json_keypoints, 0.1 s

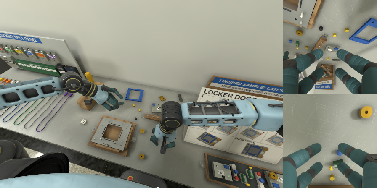R 304 -34 73, -8 -2 -100, 3 100 -2, 25, tips 18 -21 131, 19 21 131, -19 21 131, -19 -21 131. L 409 211 160, 29 -57 -77, 89 46 0, 21, tips 19 18 131, 19 -19 131, -19 -18 131, -19 18 131. Base. Camera 128 22 614, 61 16 -77, 25 -97 0
{"right": {"points": [314.1, -31.6, 192.4, 303.5, -56.4, 73.3, 304.8, -11.0, 72.4], "thumb": [18.4, -20.9, 131.1], "index": [18.6, 20.8, 131.0], "middle": [-18.6, 21.1, 130.9], "ring": [-18.6, -20.9, 130.8]}, "left": {"points": [374.2, 279.3, 252.3, 427.3, 220.4, 160.0, 391.4, 201.7, 160.1], "thumb": [18.5, 18.2, 131.0], "index": [18.6, -18.5, 131.4], "middle": [-18.6, -17.6, 131.2], "ring": [-18.6, 17.6, 131.2]}, "base": [0.0, 0.0, 0.000]}

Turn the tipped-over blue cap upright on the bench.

{"right": {"points": [308.5, -8.7, 169.3, 302.8, -31.9, 49.5, 304.7, 13.8, 49.3], "thumb": [18.4, -21.2, 130.6], "index": [18.6, 20.6, 130.3], "middle": [-18.6, 20.5, 130.9], "ring": [-18.6, -21.0, 130.8]}, "left": {"points": [373.9, 278.9, 252.5, 427.2, 220.0, 160.2, 391.1, 201.3, 160.3], "thumb": [18.5, 18.3, 130.9], "index": [18.6, -18.5, 131.1], "middle": [-18.6, -17.9, 131.3], "ring": [-18.6, 17.9, 131.3]}}
